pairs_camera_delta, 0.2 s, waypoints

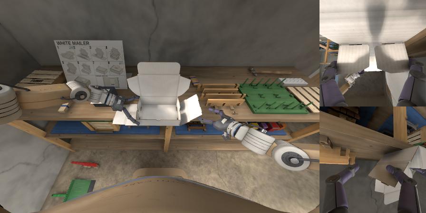R 236 33 558, -38 -35 85, -90 34 -26, 67, tips 0 -42 146, 0 41 147. L -108 18 601, 85 32 42, 0 -79 61, 126, tips 0 89 137, 0 -89 137. Base. Head 0 52. Camera 533, 0 -61 -79

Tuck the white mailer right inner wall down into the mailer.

R: position x=-21 y=-18 z=-8 rotation rx=-3.1 ry=-0.3 rz=-2.4 grip=-1 index index_x=+0 index_y=+0 index_z=+0 | L: position x=+0 y=+0 z=+0 rotation rx=+0.1 ry=+0.0 rz=+0.0 thumb thumb_x=+0 thumb_y=-2 thumb_z=+0 index index_x=+0 index_y=+2 index_z=+1 | base forward=+0 left=+0 turn_left=+0.0
